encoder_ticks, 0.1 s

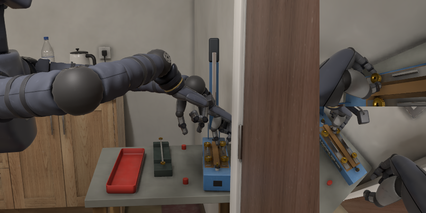R joints 103 45 -96 102 -108 66 -128, 597 -155 202, 0 1 -100, 98 20 0, 15, tips 15 26 124, 15 68 125, 7 43 74, -10 41 66, -21 39 60. L joints 82 6 -83 45 54 -65 49, 751 55 82, -4 0 -100, -100 -8 4, 8, tips 15 -30 124, 16 -62 126, 7 -45 63, -10 -42 57, -22 -41 51. Torso joints 679. Base. Camera 375 -1163 525, 13 96 -24, 99 -14 -2
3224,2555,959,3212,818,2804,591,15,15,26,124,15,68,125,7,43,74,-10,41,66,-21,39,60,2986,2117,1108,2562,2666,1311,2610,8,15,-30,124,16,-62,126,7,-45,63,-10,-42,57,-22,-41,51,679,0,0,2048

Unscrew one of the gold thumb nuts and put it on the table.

3224,2556,959,3214,817,2804,592,15,15,26,124,15,68,125,7,43,74,-10,41,65,-21,39,59,2997,2042,1099,2476,2603,1210,2818,0,16,-45,119,18,-46,120,7,-45,63,-10,-43,56,-21,-41,51,679,0,0,2048
